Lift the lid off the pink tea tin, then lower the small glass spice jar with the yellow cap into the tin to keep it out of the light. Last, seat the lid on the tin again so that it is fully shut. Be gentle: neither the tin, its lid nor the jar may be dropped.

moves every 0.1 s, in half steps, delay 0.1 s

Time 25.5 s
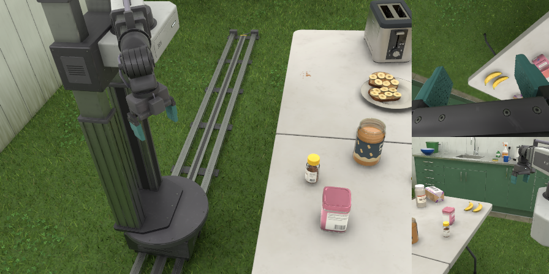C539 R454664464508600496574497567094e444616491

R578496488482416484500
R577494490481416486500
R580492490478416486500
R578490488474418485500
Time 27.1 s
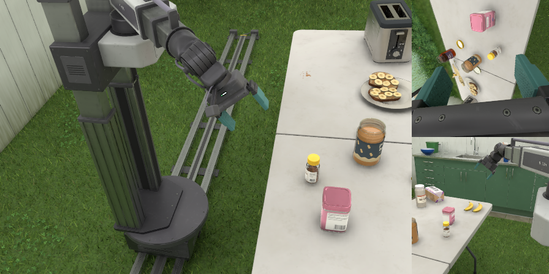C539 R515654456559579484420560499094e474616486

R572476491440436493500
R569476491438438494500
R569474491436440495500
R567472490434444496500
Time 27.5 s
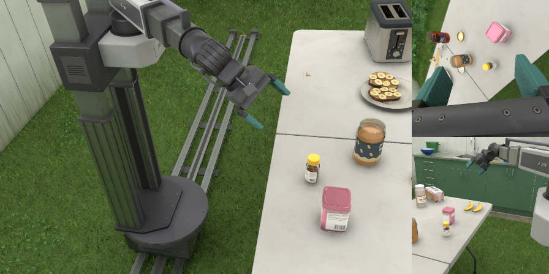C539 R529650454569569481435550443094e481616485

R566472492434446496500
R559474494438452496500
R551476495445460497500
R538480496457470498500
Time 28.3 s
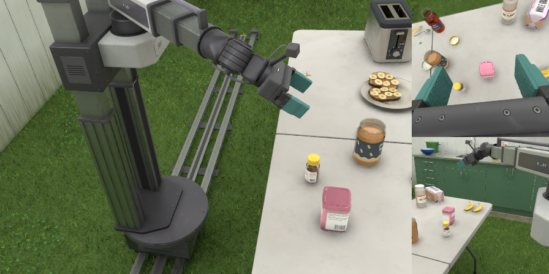C539 R546642452581554479475500403094e493616483

hold
R498500499
R500506500e500506500
R500514500e500514500
R500524500e500524500
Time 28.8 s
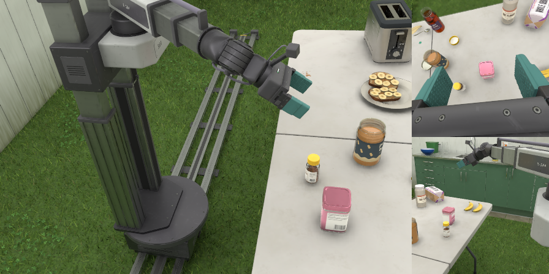C539 R546643452581555479475500403094e493616483

R500532500e500534500
R500540500e500540500
R500548500e500544500
R500556500e503548500
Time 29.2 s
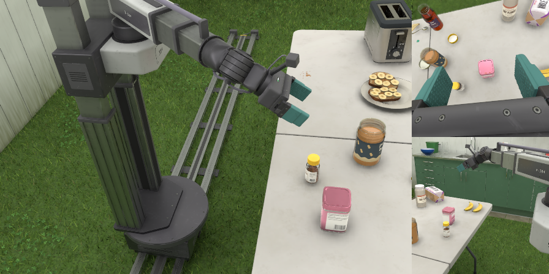C539 R546650452581555479475500403094e493622483

R500562500e504548498
R500558500e503548500
R500556500e501548498
R500556500e500548500
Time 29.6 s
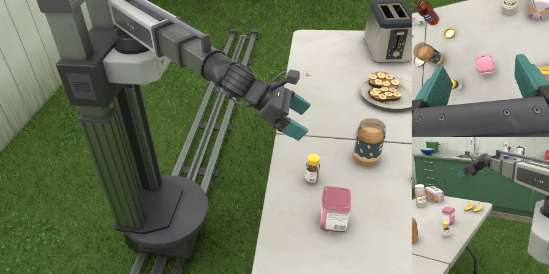C539 R546660452580556479475500403094e493632483

R500556500e500548500
R500554500e500548500
R500554500e500548500
R500554500e500548500
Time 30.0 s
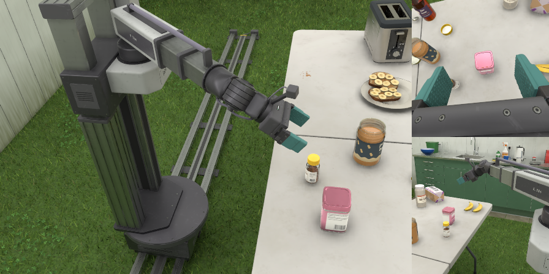C539 R546670452580556479475500403094e493642483

R500556500e500548500
R500556500e500548500
R500556500e500548500
R500556500e500548500
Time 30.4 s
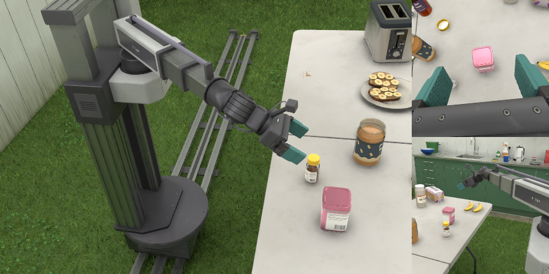C539 R546680452580556479475500403094e493652483

R500556500e500548500
R500556500e500548500
R500556500e500548500
R500556500e500548500
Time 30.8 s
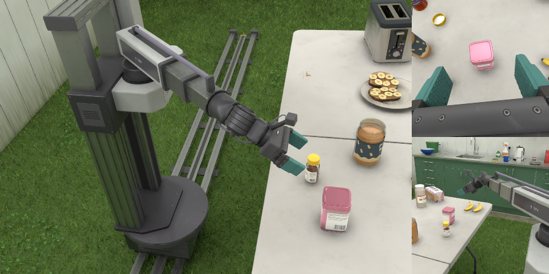C539 R546690452580556479475500403094e493662483

R500554500e500548500
R500556500e500548500
R500554500e500548500
R500556500e500548500
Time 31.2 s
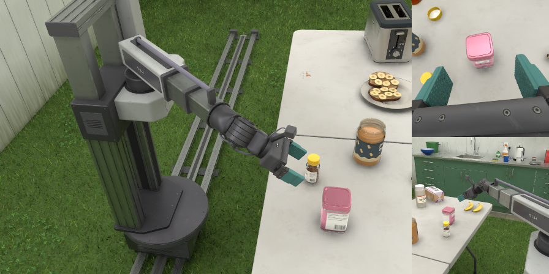C539 R546700452580556479475500403094e493672483

R500554500e500548500
R500556500e500548500
R500556500e500548500
R500554500e500548500
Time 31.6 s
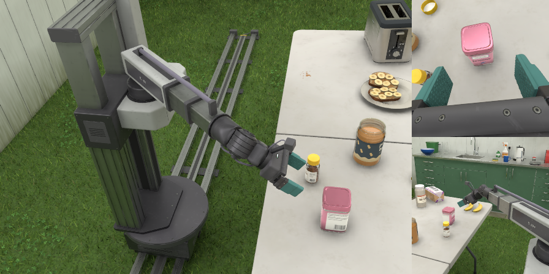C539 R546710452580556479475500403094e493682483

R500554500e500548500
R500552500e499548502
R500546500e497548500
R500536500e496542502
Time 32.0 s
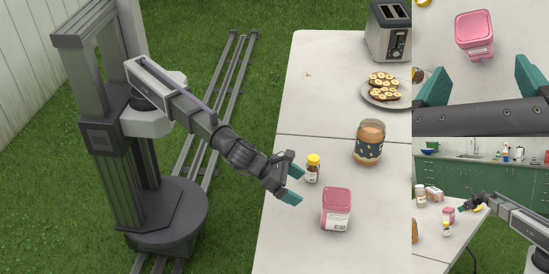C539 R546720452581556479475500403094e493692483

R500526500e497530500
R500516500e500518500
Re500510500
hold
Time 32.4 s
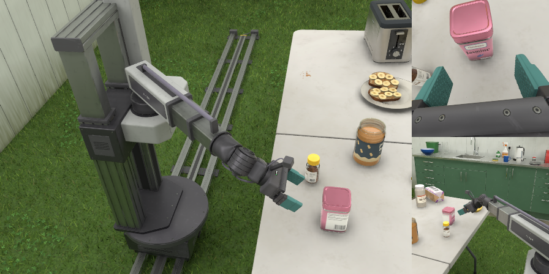C539 R546725452581555479475500403094e493698483

R500500500
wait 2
R500504500
R500514500e500516500
R500532500e500532500
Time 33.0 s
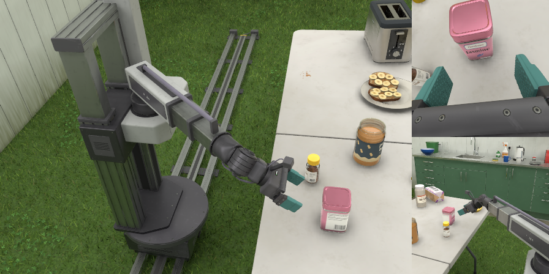C539 R546726452581555479475500403094e493699483

R500548500e500544500
R500558500e503550500
R500556500e503550500
R500548500e500548500
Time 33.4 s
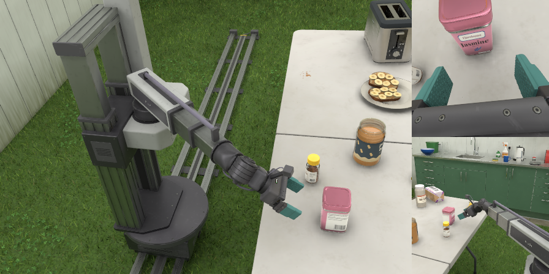C539 R546735452581555479475500403094e493706483

R500534500e497538500
hold
hold
hold
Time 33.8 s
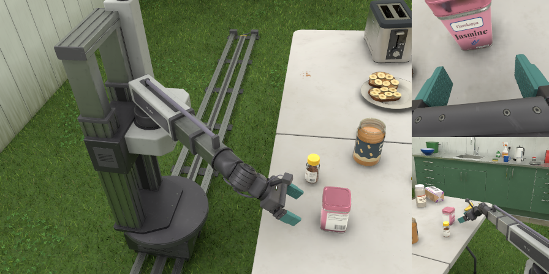C539 R546740452581554479475500403094e493714483

R519498501500500497500
R540496503
R565496496
R578496488
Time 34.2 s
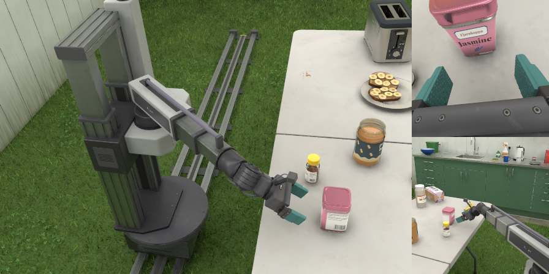C539 R551740452582553479475500403094e496714483

R587498483
R583498482
R562500486
R539500491
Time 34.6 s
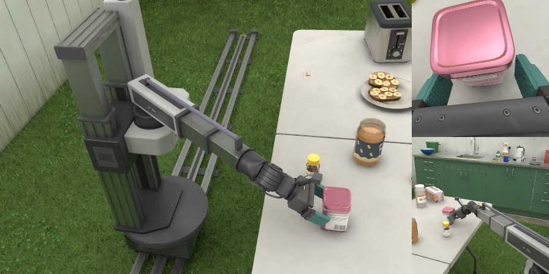C539 R568740449582554479475500403094e510713479

hold
R504500498
hold
R500500500498500499460
R500500500498500499460
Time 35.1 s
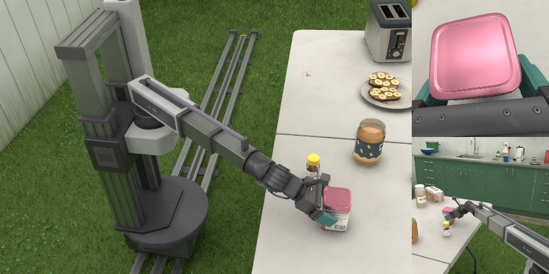C539 R571740448582554479475500403094e515713477

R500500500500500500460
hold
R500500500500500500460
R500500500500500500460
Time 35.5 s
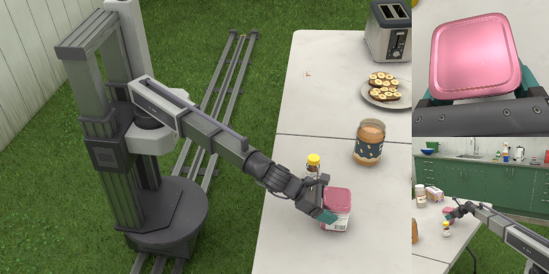C539 R571740448582553479475500403076e515714477

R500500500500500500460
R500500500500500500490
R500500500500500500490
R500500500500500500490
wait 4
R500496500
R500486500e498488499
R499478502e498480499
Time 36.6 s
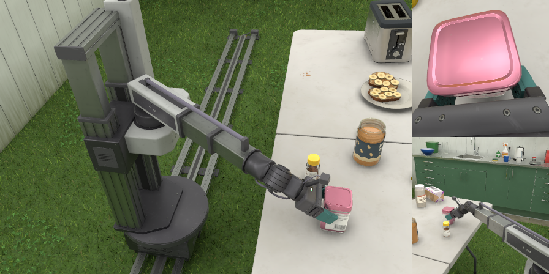C539 R571739448582553479475500403073e515714477

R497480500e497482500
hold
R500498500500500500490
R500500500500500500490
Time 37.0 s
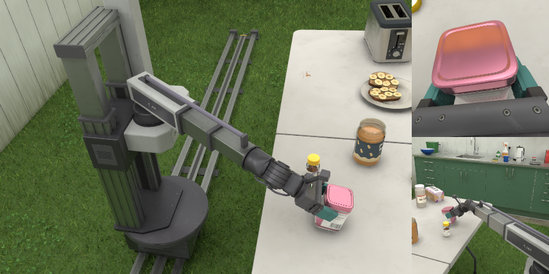C539 R571736448582553479475500403076e515710477

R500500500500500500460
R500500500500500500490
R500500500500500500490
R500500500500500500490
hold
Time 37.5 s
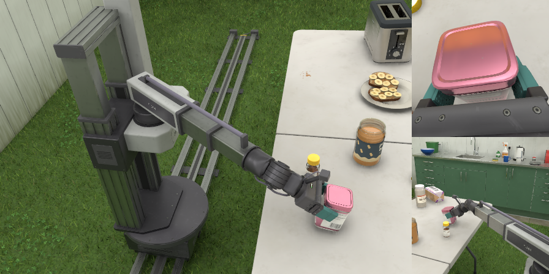C539 R571736448582553479475500403077e515710478

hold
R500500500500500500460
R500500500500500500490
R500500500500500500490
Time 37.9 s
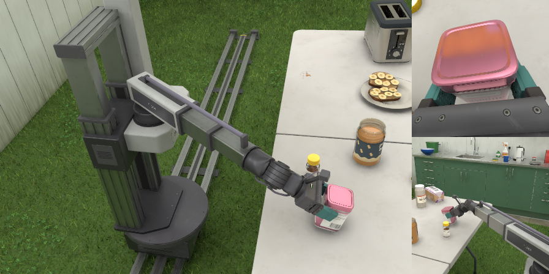C539 R571736448582553479475500403074e515710477

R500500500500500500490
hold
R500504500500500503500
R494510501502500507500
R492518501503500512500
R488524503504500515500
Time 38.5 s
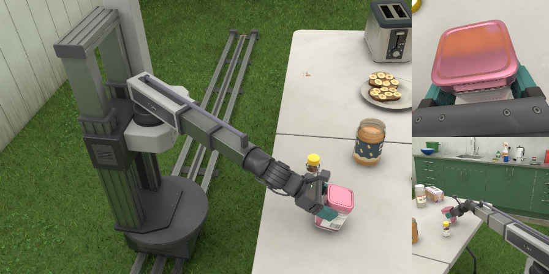C539 R571736448582554479475500403074e515710477

R492526501505500516500
R494526501504500515500
R498526499504500515500
R500524500504500515500
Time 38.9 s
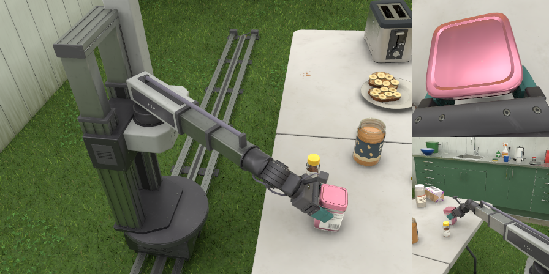C539 R568739449578559480475500403073e514710478

R500524500504498515500
hold
R506518499
R510510497501500506500
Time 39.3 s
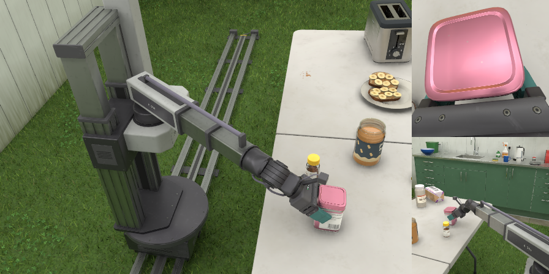C539 R567740449576562480475500403074e514710478

R510508497502500504520
hold
hold
hold
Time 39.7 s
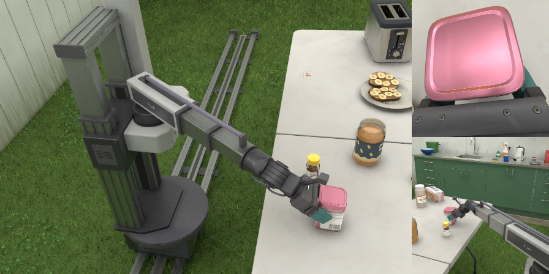C539 R567740449576561480475500403073e514710478

hold
hold
hold
hold
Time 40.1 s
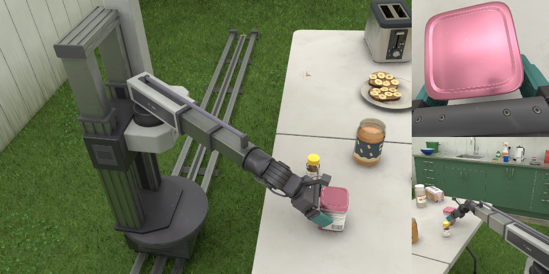C539 R568741449575563481475500403094e515710477

R497500500
R489500502
R485500504
hold
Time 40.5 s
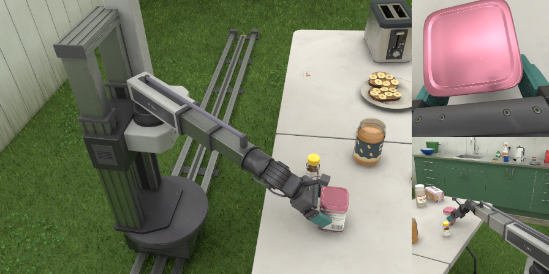C539 R566741449575563481475500403094e514710477

hold
R500500500
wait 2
R500492500e499492502
R500478500e500478500
R500460500e499462502
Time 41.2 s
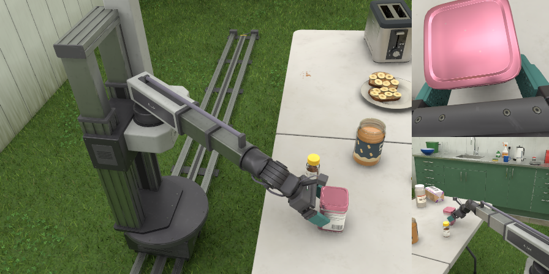C539 R566741449575563481475500403094e513710478

R500446500e496454502
R500436500e493450502
R500438500e496452502
R500442500e497452500
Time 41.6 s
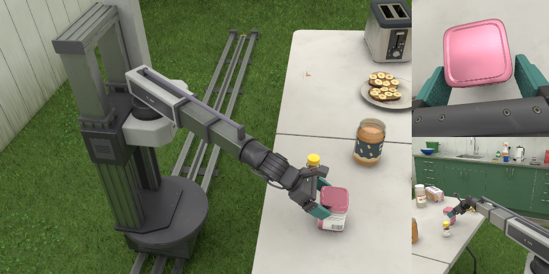C539 R566732449576562481475500403094e513701478

R500442500e499452502
R500446500e499452502
R500454500e503452500
R500470500e503464500
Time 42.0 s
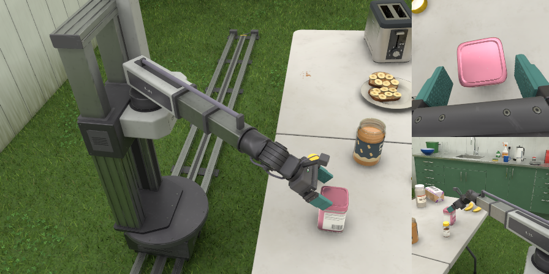C539 R566721449576562480475500403094e513691478

hold
hold
hold
R506508499501500506500
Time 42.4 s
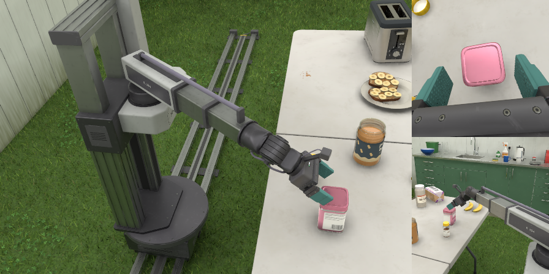C539 R566718449575563481475500403094e513687478

R512516497502500511500
R519526494504500518500
R522530494505500524500
R524532495507500528500
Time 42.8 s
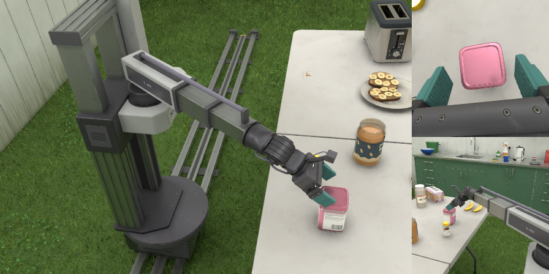C539 R568720449571568482475500403094e517687477

R524530495508500526500
R518522496505500521500
R512516497502500514500
R507508500501500508500
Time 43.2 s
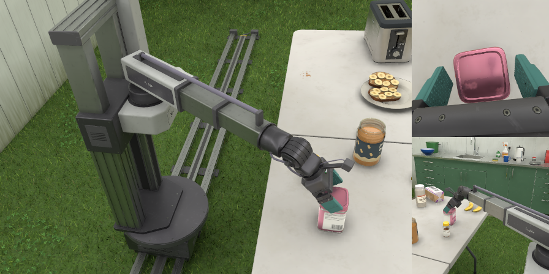C539 R572726448558580485475500403094e527687473

hold
R500500500
R498500499500500500460
R500500500500500500460
R500500500500500500460
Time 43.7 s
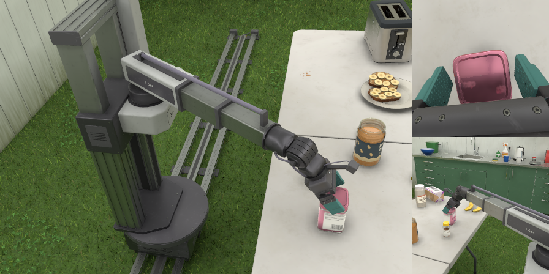C539 R573727448555582485475500403094e529687473

hold
R500500500501500498460
R500500500501500498460
R500500500500500500490
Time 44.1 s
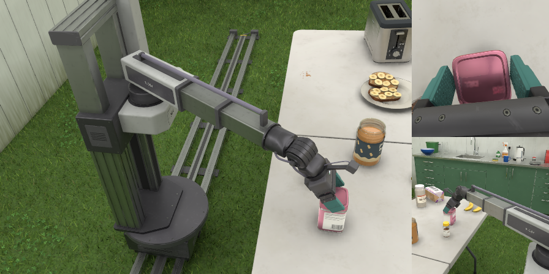C539 R573727448555582486475500403081e529687473

R500500500500500500490
R500500500500500500490
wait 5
R500494500498500493500
R500486500495500486500
R497478500494500478500
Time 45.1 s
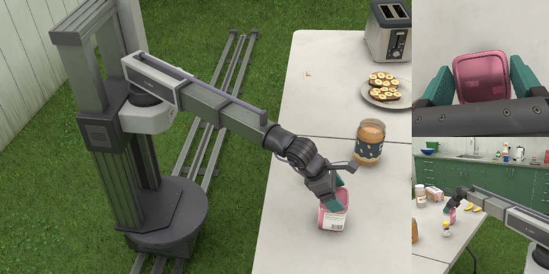C539 R573727448556581485475500403081e528687473

R497472500495500474500
R493466502494500471500
R486462509493500472500
R459472532494500481500
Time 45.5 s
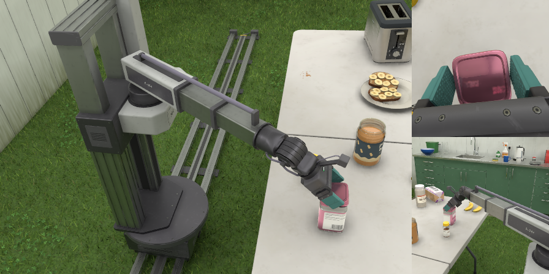C539 R572722448569570482475500403081e522687475

R430486555
R413506567500500503500
R414520566504500515500
R434536548507500528500
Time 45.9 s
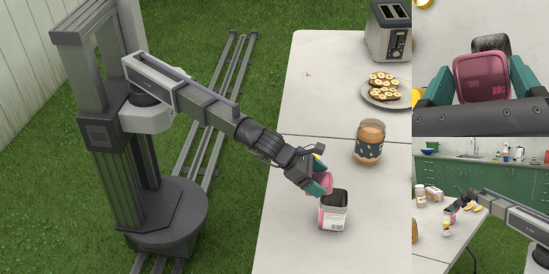C539 R560718457574564481475500403081e508687485

R455542531509500534500
R473538517509500532500
R482528511507500525500
R491516506504500515500
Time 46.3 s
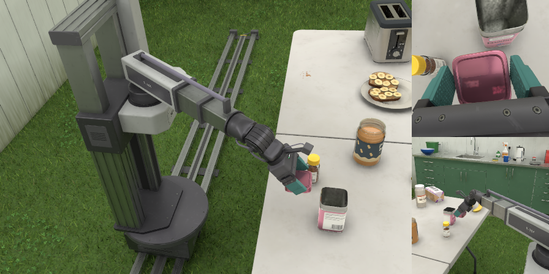C539 R550725464560578484475500403081e504687491

R496508502
hold
R500500500
hold
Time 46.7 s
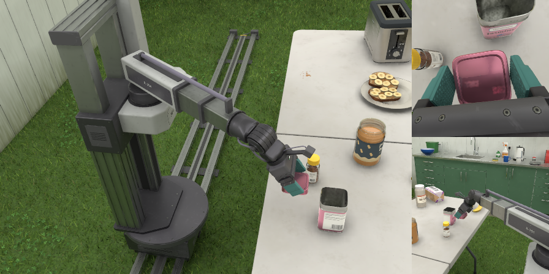C539 R549727465555582486475500403081e505687491

R500504500
R500516500e500516500
R500532500e500532500
R500548500e501542498
R500558500e504548498
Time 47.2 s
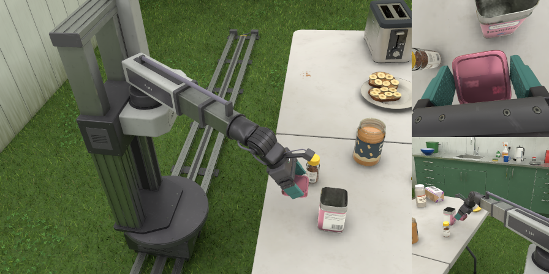C539 R549731465555582486475500403081e505690491

R500562500e507550498
R500558500e504548498
R500558500e501548498
R500558500e501548498
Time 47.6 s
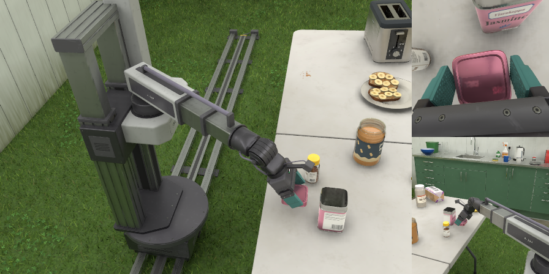C539 R549741465554583486475500403081e506700491

R500556500e501548498
R500548500e497548500
R500532500e494536501
hold
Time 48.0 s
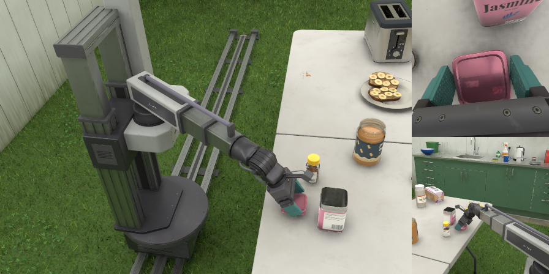C539 R549751465555582486475500403081e506710491

hold
hold
hold
R500500500500500500513
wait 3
